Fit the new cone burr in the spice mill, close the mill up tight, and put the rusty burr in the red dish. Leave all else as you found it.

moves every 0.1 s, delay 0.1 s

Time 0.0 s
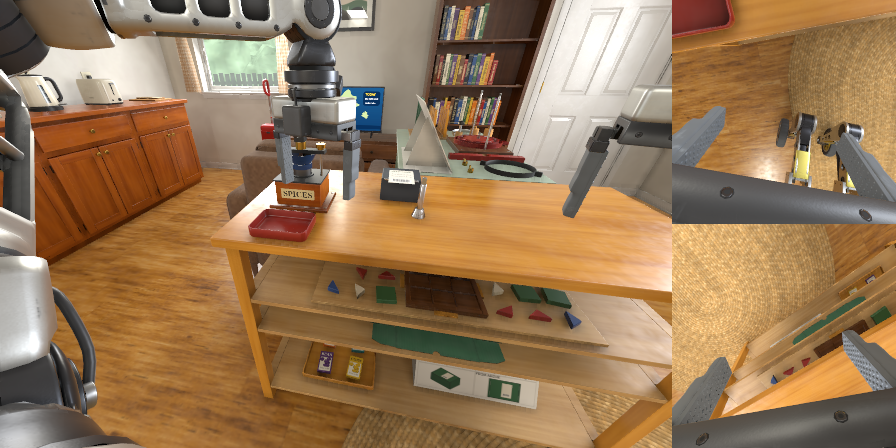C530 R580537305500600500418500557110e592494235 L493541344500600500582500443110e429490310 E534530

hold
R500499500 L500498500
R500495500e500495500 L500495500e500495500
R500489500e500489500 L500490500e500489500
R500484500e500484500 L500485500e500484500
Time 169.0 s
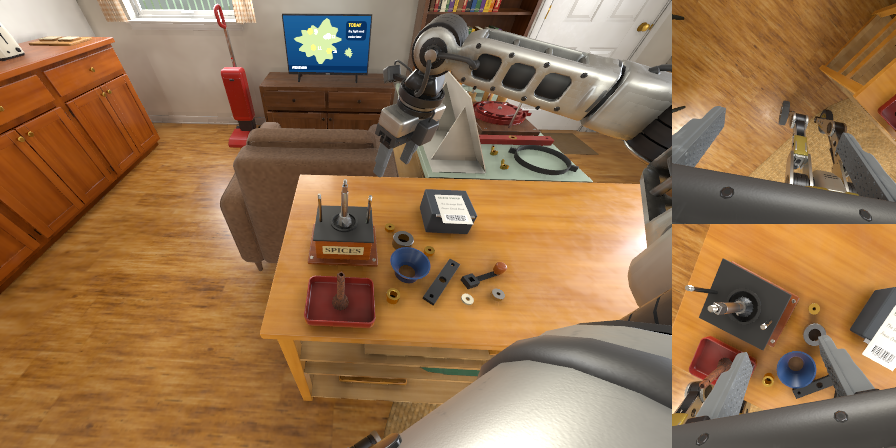C545 R535578361487597522584500554066e601533307 L393535282500600500590500543110e391483210 E473546

R534547503513521507500
R521556503512519505500
R510560503511517504500
R503561503511516503500
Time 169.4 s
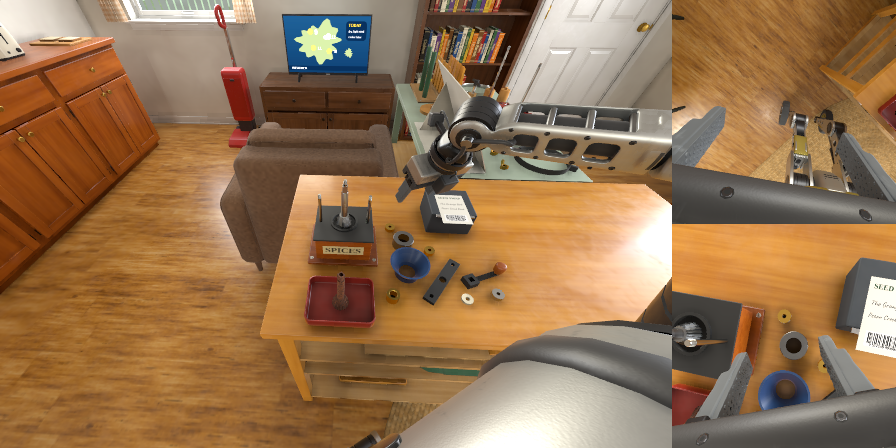C545 R546601362489590543596500527066e609535297 L393535282500600500590500543110e391483210 E473546

R500556503510515502500
R501548502509513502500
R501536502507509501500
R500525501505506501500e491508509
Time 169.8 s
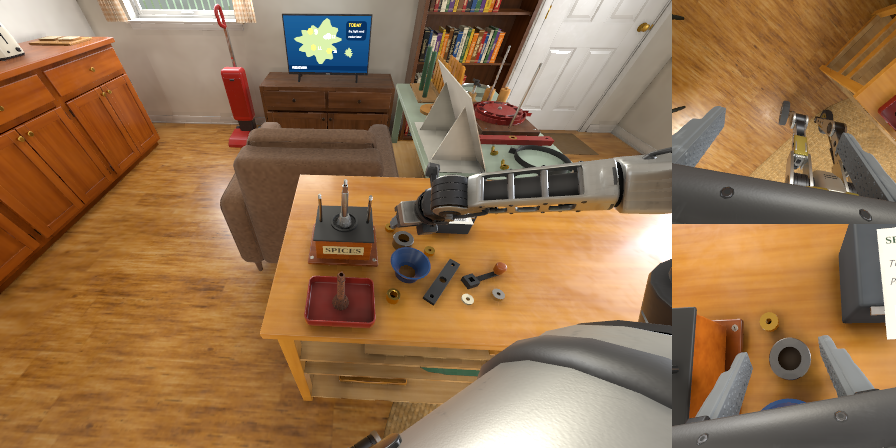C545 R546622362495583555600500509066e605542301 L393535282500600500590500543110e391483210 E473546

R500514501e494504506
R500505501501501500500
hold
hold
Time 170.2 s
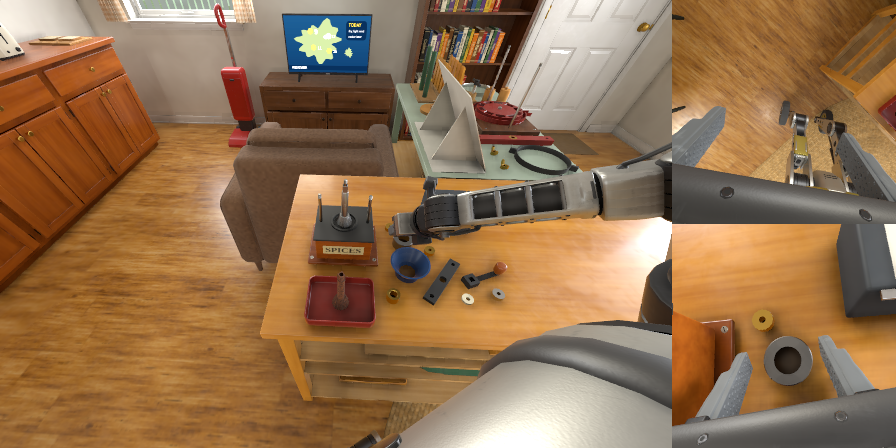C545 R547626363497582557600500506066e603543303 L393535282500600500590500543110e391483210 E473546

hold
R500508500
R500515501
R500517500
R500514500
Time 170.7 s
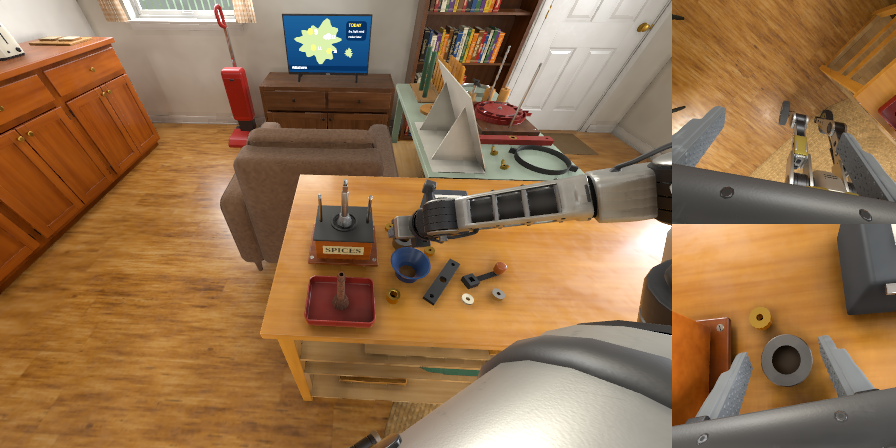C545 R546630363497582557600500506066e602546304 L393535282500600500590500543110e391483210 E473546

R499512500
R500510500
R501506500
hold
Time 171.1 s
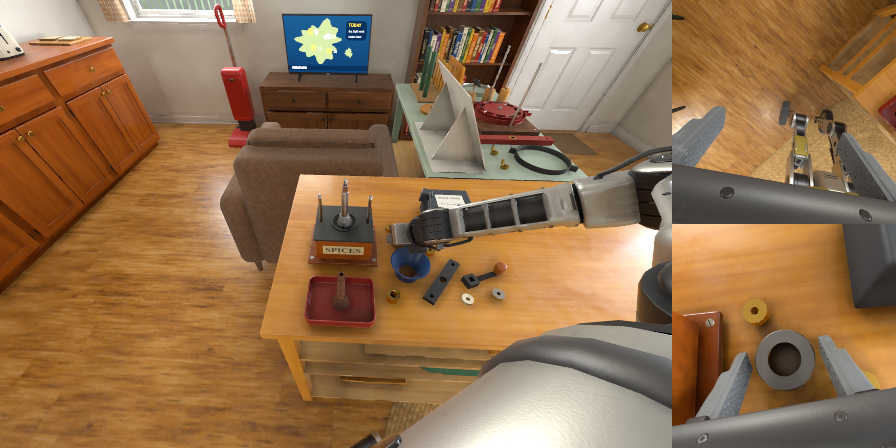C545 R547635363497582557600500506066e601548305 L393535282500600500590500543110e391483210 E473546

hold
R499500500500500500477
hold
R500500500
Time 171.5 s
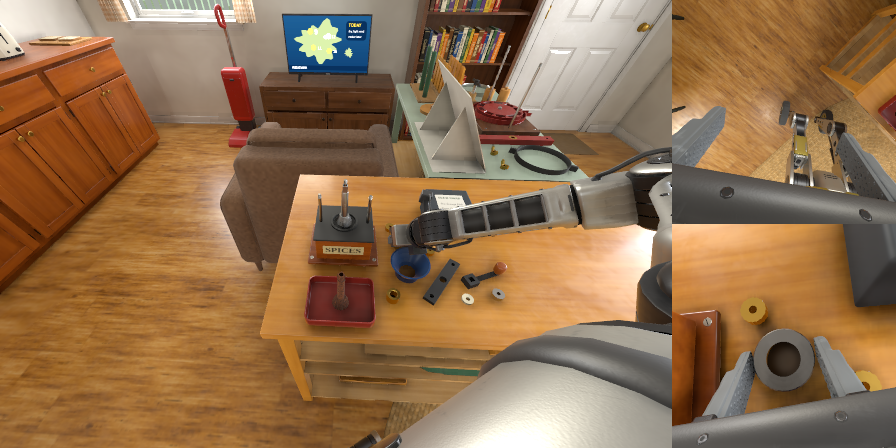C545 R546635363497582557600500506053e600548305 L393535282500600500590500543110e391483210 E473546

hold
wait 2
R500484500500501500500
R500467500
R500448501501501500500
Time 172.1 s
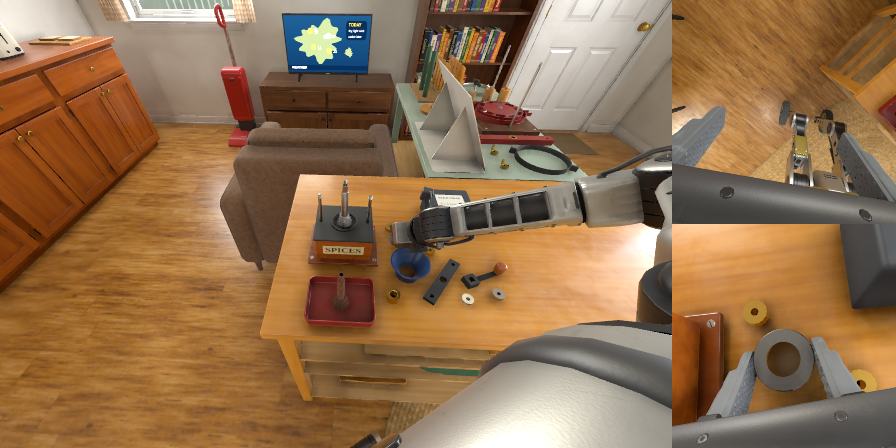C546 R547628362497582557600500505053e602545303 L393535282500600500590500543110e391483210 E473546

R500437500501502500500
R500431500500502500500
R499430500500502500500
R496431500500503500500
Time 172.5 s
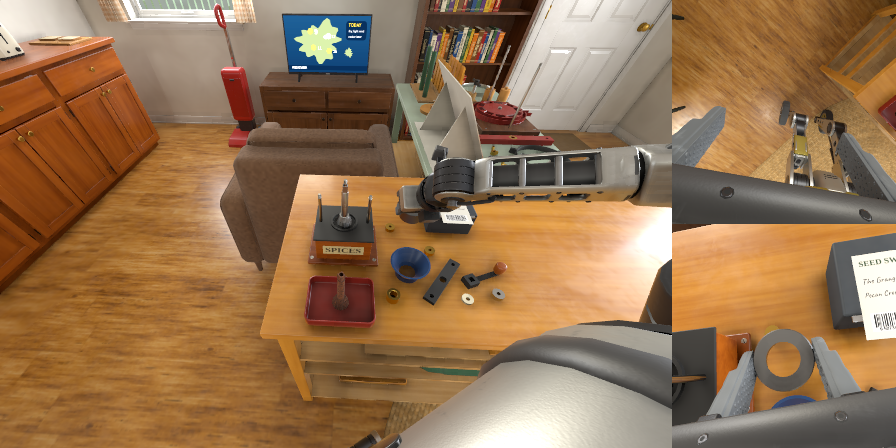C545 R547600362499582557600500502053e608537297 L393535282500600500590500543110e391483210 E473546

R489433500
R474440500500503500500e486493520
R457451500501503500500e470495535
R443468501501503500500e454498545
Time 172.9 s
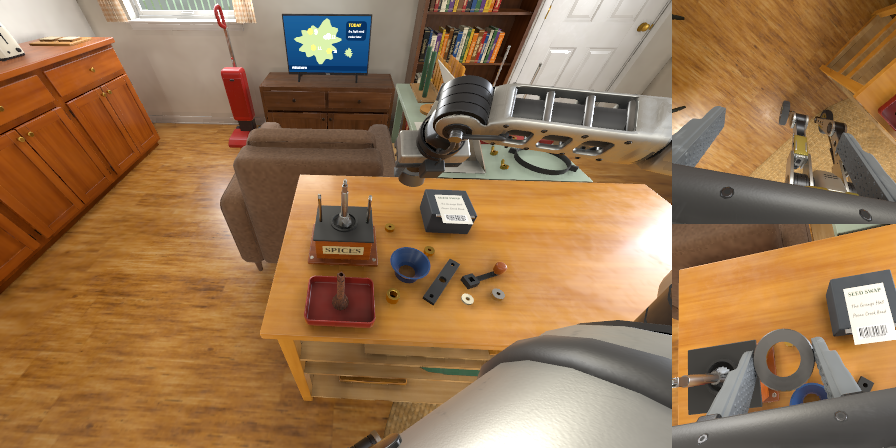C545 R536575362501582557600500498053e602534305 L393535282500600500590500543110e391483210 E473546

R436485500500503500500e446500545
R435499500
R442511500501502500500
R465529499
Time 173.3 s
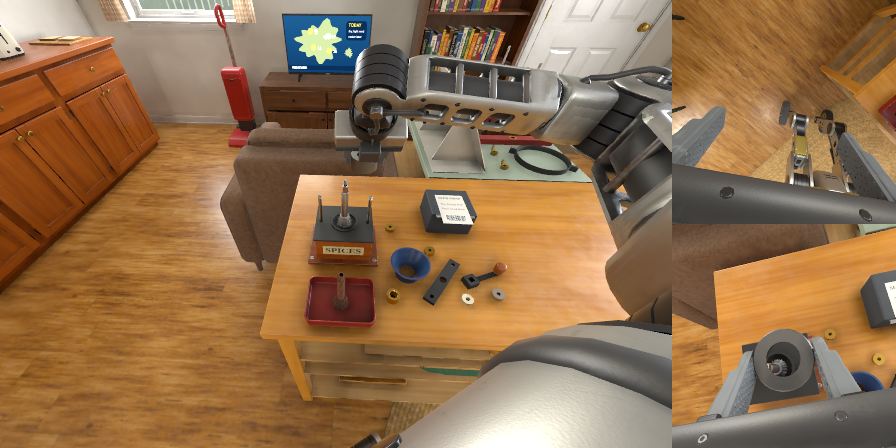C545 R509574363504582557600499494053e579535322 L393535282500600500590500543110e391483210 E473546

R488544499500501501500
R500550500
R501550500
R500546500
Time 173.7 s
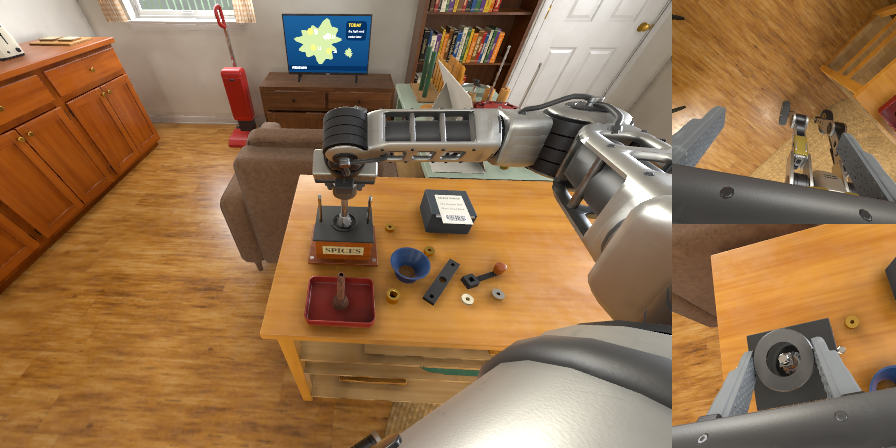C545 R506594363504582557600500493053e575544322 L393535282500600500590500543110e391483210 E473546

R500540499e497515498
R501530499e497509499
R501519499
R500509500
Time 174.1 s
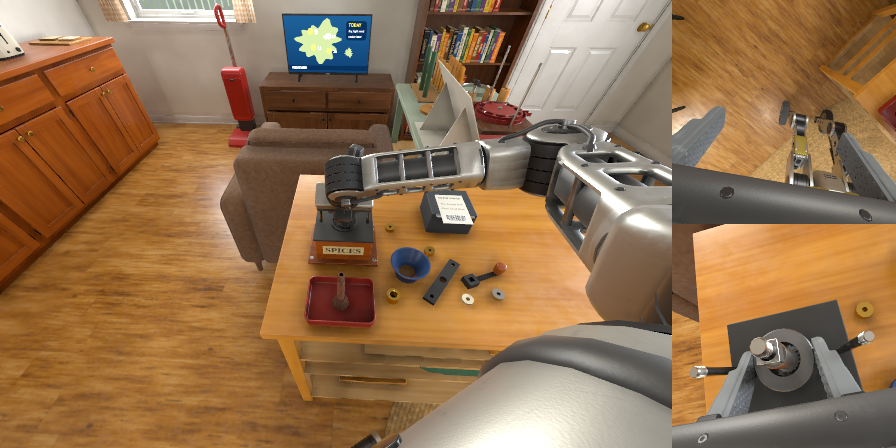C545 R506608363504582557600500493053e574549322 L393535282500600500590500543110e391483210 E473546

hold
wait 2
R500500500
R501502500
R501504500
